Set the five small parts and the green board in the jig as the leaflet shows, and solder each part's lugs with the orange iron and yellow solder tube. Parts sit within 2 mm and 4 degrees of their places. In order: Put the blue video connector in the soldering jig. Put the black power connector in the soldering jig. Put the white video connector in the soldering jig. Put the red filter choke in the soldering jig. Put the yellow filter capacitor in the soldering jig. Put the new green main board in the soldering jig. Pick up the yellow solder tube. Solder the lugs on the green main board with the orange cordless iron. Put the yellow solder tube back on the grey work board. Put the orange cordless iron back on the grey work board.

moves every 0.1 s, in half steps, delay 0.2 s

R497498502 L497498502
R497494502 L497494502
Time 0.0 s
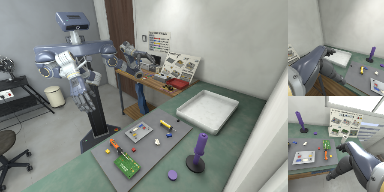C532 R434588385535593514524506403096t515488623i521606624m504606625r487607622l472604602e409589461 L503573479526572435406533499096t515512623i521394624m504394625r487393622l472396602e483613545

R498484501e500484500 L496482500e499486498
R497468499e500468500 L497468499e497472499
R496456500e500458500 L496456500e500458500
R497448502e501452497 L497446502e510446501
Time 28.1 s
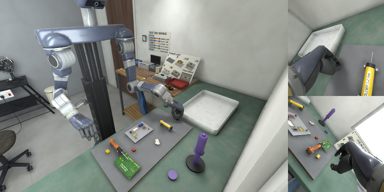C532 R433626358521593468585467459017t515525624i514570626m507543574r490540566l479539559e354607443 L553645416506600496400506505003t515467625i515441626m507456567r490459560l479459554e477616481

L409470472491528494500
L404478468496528493500
L404484468498528494500
L402490468500530496500
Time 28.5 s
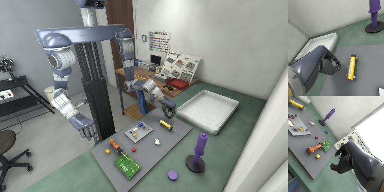C532 R432626359521593468585467459017t515525624i514570626m507543574r490540566l479539559e354607443 L536637411510599486403513521003t515467625i515441626m507456567r490458559l479459554e471618489

L402494468501530494500
L402498468502528496500
L402502468505528497500
L403504466507530500500
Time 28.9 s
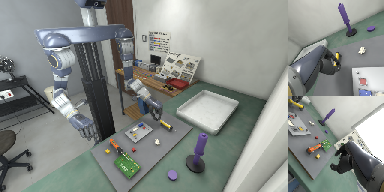C532 R432626358521593468585467459017t515525624i514570626m507543574r490540566l479539559e354608443 L515634403512598483411518542003t515467625i515441626m507456567r490458559l479459554e468619494

L406508467510530501500
L413514470513526501500
L425518474512522504500
L442520480513518506500
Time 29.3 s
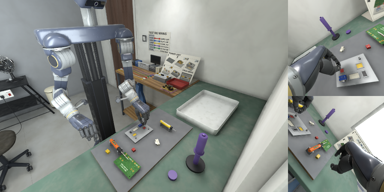C532 R432626358521593468585467459017t515525624i514570626m507543574r490540566l479539559e354608443 L493636395510599487422516561003t515467625i515441626m507456567r490458559l479459554e469619492

L458520486510514505500
L477516493508508505500
L490510499
L496504500501500502500
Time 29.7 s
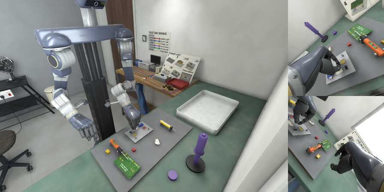C532 R432626358521593468585467459017t515525624i514570626m507543574r490540566l479539559e354608443 L480640391505600495432507573003t515467625i515441626m507456567r490458559l479459554e470618486

hold
hold
hold
R499498503
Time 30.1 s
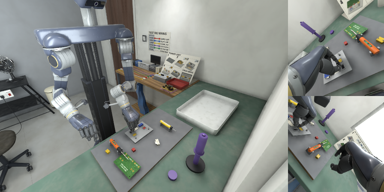C532 R432626358521593468585467459017t515525624i514570626m507543574r490540566l479539559e354607443 L478642390504600497432505573003t515467625i515441626m507456567r490458559l479459554e471618485

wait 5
L502500503
hold
hold
hold
L494502506498498501500
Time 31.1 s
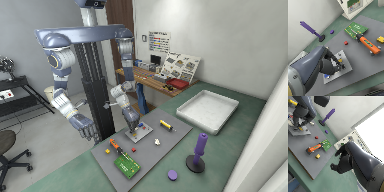C532 R432626358521593468585467459017t515525624i514570626m507543574r490540566l479539559e354608443 L479642390504600497432505573003t515467625i515441626m507456567r490458559l479459554e471618485

L491504508494498502500
L491506508485498502500
L496508509479498504500
L501510509476498503500
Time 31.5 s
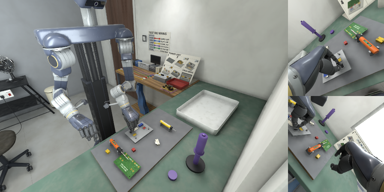C532 R432626358521593468585467459017t515525624i514570626m507543574r490540566l479539559e354607443 L477643391503600494431507572003t515467625i515441626m507456567r490458559l479459554e470618487

L501508509476500503500
L500508507482500505500
L499508506489500502500
L499506503496500500500
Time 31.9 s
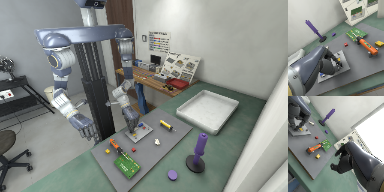C532 R432626359521593468585467459017t515525624i514570626m507543574r490540566l479539559e354607443 L477645392500597477431517570003t515467625i515441626m507456567r490458559l479459554e468619497

L498506501
L499504503
L499502506
L500502507502500499500
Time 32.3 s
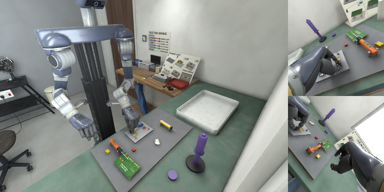C532 R432626358521593468585467459017t515525624i514570626m507543574r490540566l479539559e354608443 L477646392500597474430518569003t515467625i515441626m507456567r490458559l479459554e467619501

L500500504506500498500
L500500500513500499500
L499502498519500497500
L498502497521500496500
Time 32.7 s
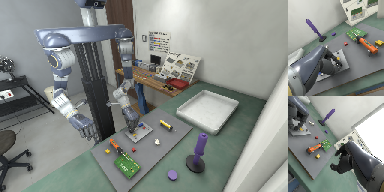C532 R432626359521593468585467459017t515525624i514570626m507543574r490540566l479539559e354608443 L477646392500597477431517570003t515467625i516441626m507456567r490458559l479459554e467619500

L500504496521500496500
L501504497517500497500
L501500497511500498500
L500500500506500498500
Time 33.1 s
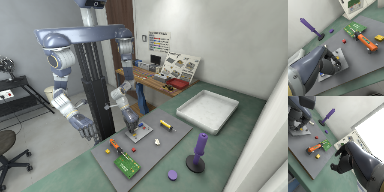C532 R432626358521593468585467459017t515525624i514570626m507543574r490540566l479539559e354607443 L477647391503600492431508572003t516467625i516441626m507456567r490458559l479459554e469619491

hold
hold
Lt500494499i501506498
Lt500498499i500502499
Lt500501500i500499500
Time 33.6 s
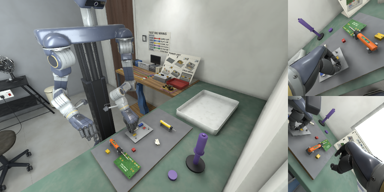C532 R432626358521593468585467459017t515525624i514570626m507543574r490540566l479539559e354607443 L477647391504600496431505572004t516467625i516441626m507456567r490458559l479459554e470618488

Lt500502500i500498500
Lt500503500i500497500
Lt500504500i499496500
L499498503t500507499i499493499m500500502r500500502l500501502
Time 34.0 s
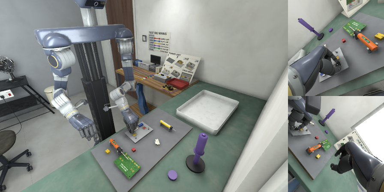C532 R432626358521593468585467459017t515525624i514570626m507543574r490540566l479539559e354608443 L477647391504600496431505572006t516469625i516439626m507456567r490458559l479459554e470618488

Lm500501504l500501504
Lt500503499m500502504
Lt500498500i500496500m500501503r500500502l501501504
Lm500500502r500500502
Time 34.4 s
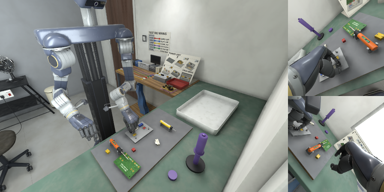C532 R432626358521593468585467459017t515525624i514570626m507543574r490540566l479539559e354608443 L477647391504600496431505572014t515476624i515435625m507457570r490459561l478460556e470618488

Li500496501m500499502r500500502
Li499496501r500500502l500500501
L500494500m500499502r500500502
L502488499
L506478498496496500500i500501500r500501501
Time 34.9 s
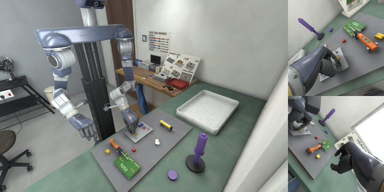C532 R432626359521593468585467459017t515525624i514570626m507543574r490540566l479539559e354608443 L477647391504600496431505572012t516473624i516434625m507457573r490459564l479461559e470618488

L513470499490490499500r500501501
L525464494487480499500i500503500
L535464488483470499500t499502500i500499500
L548470479479462501500i500499500
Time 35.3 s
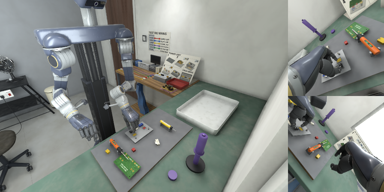C532 R432626358521593468585467459017t515525624i514570626m507543574r490540566l479539559e354608443 L478643390504600493429508570014t516473624i515432626m507457574r490459565l478461560e470618487

L558480475476456503500
L562490475477452505500
L564494474479452508500
L565500471480452510500
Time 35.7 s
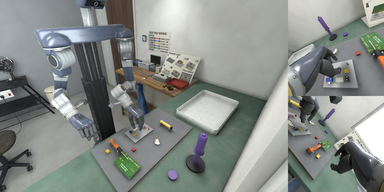C532 R432626358521593468585467459017t515525624i514570626m507543574r490540566l479539559e354607443 L489636385507598480412516546015t515475624i515432626m507457574r490460566l478461560e471617482

L565506471480452510500
L561512473481454512500
L556518476481458512500
L547524480485466510500
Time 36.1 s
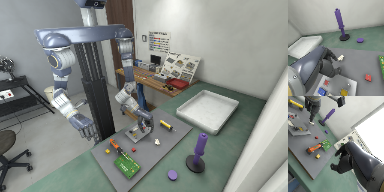C532 R432626358521593468585467459017t515525624i514570626m507543574r490540566l479539559e354607443 L503637378510594468401513508016t515475624i515432626m507457574r490460566l478461560e473615473

L534524486488476507500
L520518494493484504500
L509512499497492502500
L503504501
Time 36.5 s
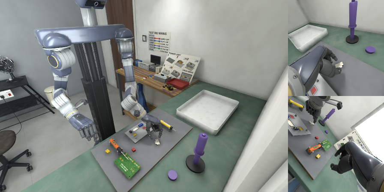C532 R432626358521593468585467459017t515525624i514570626m507543574r490540566l479539559e354607443 L514641373512591460402505481016t515475624i515432626m507457574r490460566l479461560e474612466

hold
hold
L499504503
L499510503
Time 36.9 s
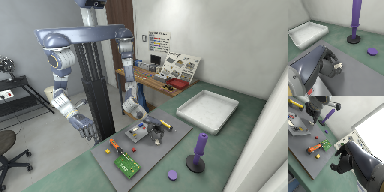C532 R432626358521593468585467459017t515525624i514570626m507543574r490540566l479539559e354607443 L515643373513591459403504478016t515475624i515432626m507457574r490460566l479461560e474612465

L499518503
L499522503
L499524503
L499520503
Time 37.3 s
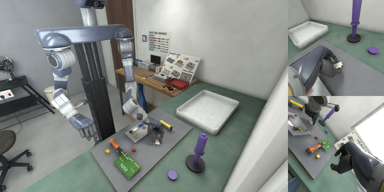C532 R432626358521593468585467459017t515525624i514570626m507543574r490540566l479539559e354607443 L515646373513591460403504478016t515475624i515432626m507457574r490460566l479461560e474612465

L499514503
L499508503
L501504502
hold
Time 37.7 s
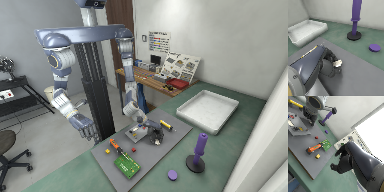C532 R432626358521593468585467459017t515525624i514570626m507543574r490540566l479539559e354607443 L515650373513591459403504478016t515475624i515432626m507457574r490460566l479461560e474612466

hold
Lt500496500i500505500
Lt500495500
Li500506500
Lt500495500i500506500
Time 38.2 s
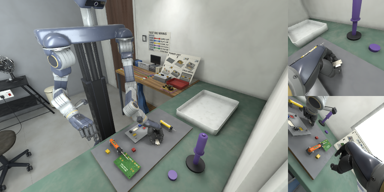C532 R432626359521593468585467459017t515525624i514570626m507543574r490540566l479539559e354607443 L515650373512590459402503478015t515475624i515432626m507457574r490460566l479461560e474612466

Lt501494500i501506500
hold
Lt501494498i501504498l500500499
Lt501492498i501506498m500500497r500500497l501500497
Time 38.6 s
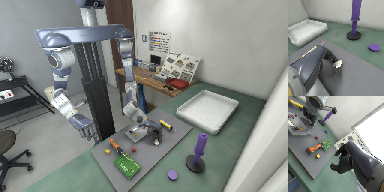C532 R432626359521592468585467459017t515525624i514570626m507543574r490540566l479539559e354607443 L514650373512590459402503478011t514473625i515439626m507457574r490460566l479461560e474612466

L501504502
Lt501490498i501507498m500500497r500500497
Lm500500497r500500497l500500498
hold
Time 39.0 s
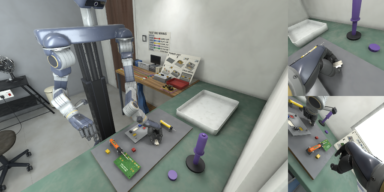C532 R432626359521593468585467459017t515525624i514570626m507543574r490540566l479539559e354608443 L514650373512591459402503478010t515473625i516440626m507456572r490460563l479461557e474612466

Lm500500497r500499497l500499498
hold
L502498503m500500497l500499498
L500490504502502499500
L495474508502508499500t501492499i500506499
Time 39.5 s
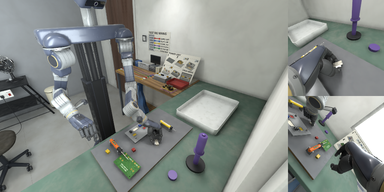C532 R432626359521593468585467459017t515525624i514570626m507543574r490540566l479539559e354608443 L514650373512591459402503478010t515473625i516440625m507456568r490459560l479460555e474612466

L485462514503514501500i500505499m499500500
L476456522506524501500m500500501r500500501l501500501
L470456528507534500500i501507498
L466466533508542502500m500500501
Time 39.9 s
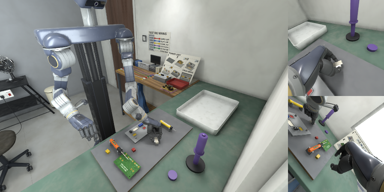C532 R432626358521593468585467459017t515525624i514570626m507543574r490540566l479539559e354607443 L513646374510591460401504484009t515472625i515439626m507456566r490459559l478460553e474613468

L462476533508546502500
L460484534507548503500
L459492536504548507500
L461498536504548510500
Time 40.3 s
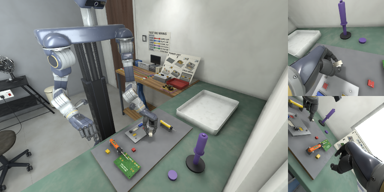C532 R432626359521593468585467459017t515525624i514570626m507543574r490540566l479539559e354607443 L505638380498594465401503514009t515472625i515439626m507456567r490459560l479460554e473616477

L463502535502546511500
L465508531501544513500
L469514529501540516500
L476516525498534515500
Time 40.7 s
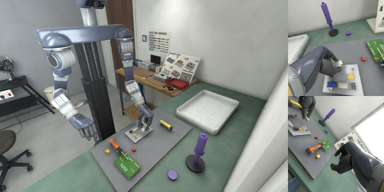C532 R432626359521593468585467459017t515525624i514570626m507543574r490540566l479539559e354607443 L496637388480594471412496548009t515472625i515439626m506456567r490459560l479460554e470618488

L483516518499526513500
L489514512499516510500
L494510506500506507500
L498506504500502504500
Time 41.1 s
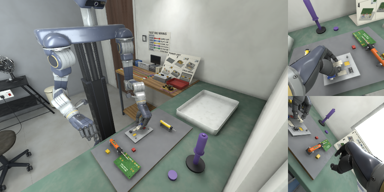C532 R432626359521593468585467459017t515525624i514570626m507543574r490540566l479539559e354608443 L490641393463591479428487569009t515472625i515439626m506456567r490459560l479460554e468619493

hold
hold
hold
hold
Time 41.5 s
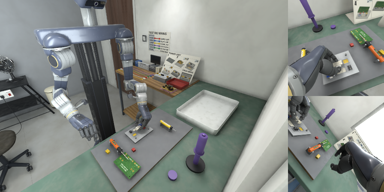C532 R432626359521593468585467459017t515525624i514570626m507543574r490540566l479539559e354608443 L489642394459589480431485571009t515472625i515439626m506456567r490459560l479460554e468619494

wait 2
L493500507499502498500
L486502511
L481502514500504500500
L479504516499504503500
L484508512502504511500
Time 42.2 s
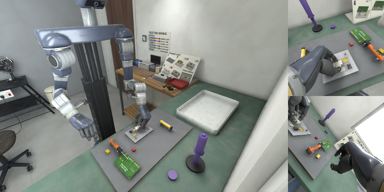C532 R432626358521593468585467459017t515525624i514570626m507543574r490540566l479539559e354607443 L488643395460589480432485572009t515472625i515439626m506456567r490459560l479460554e467619495

L493510507506502517500
L498510504508500516500
L498508501506500513500
L499508503
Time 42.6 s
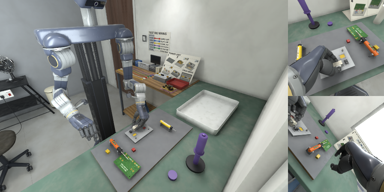C532 R432625359521593468585467459017t515525624i514570626m507543574r490540566l479539559e354608443 L484644397453587483435479573009t515472625i515439626m506456567r490459560l479460554e467619496

L499506503
L501504502
hold
L504500502501500497500
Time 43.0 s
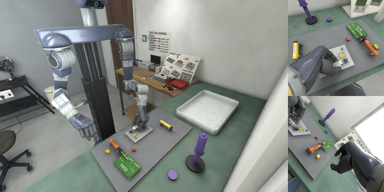C532 R432626358521593468585467459017t515525624i514570626m507543574r490540566l479539559e354607443 L484646397448584485436473572009t515472625i515439626m506456567r490459560l479460554e467619495

L504500502500500496500
L499500503496500493500
L498502504494500490500
L496502505494500487500
